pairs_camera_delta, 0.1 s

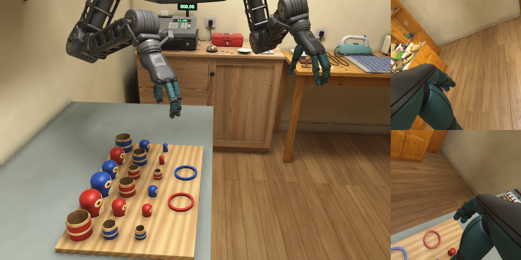R -78 -66 827, -1 88 47, 50 41 -76, 88, tips 15 -6 124, 24 95 126, 6 99 125, -10 40 66. L 346 -171 981, -1 89 46, -52 -40 75, 96, tips 15 12 123, 21 -106 124, 4 -106 125, -13 -107 122. Base. Camera 1405, 1 -89 -47

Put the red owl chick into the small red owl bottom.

R: position x=-3 y=+9 z=+15 rotation rx=+0.5 ry=+6.4 rz=+3.2 grip=-20 thumb thumb_x=+0 thumb_y=+13 thumb_z=+0 index index_x=+0 index_y=-10 index_z=+0 middle middle_x=+0 middle_y=-11 middle_z=+0 ring ring_x=+0 ring_y=+0 ring_z=+0 | L: position x=+0 y=+0 z=+0 | base forward=+0 left=+0 turn_left=+0.0
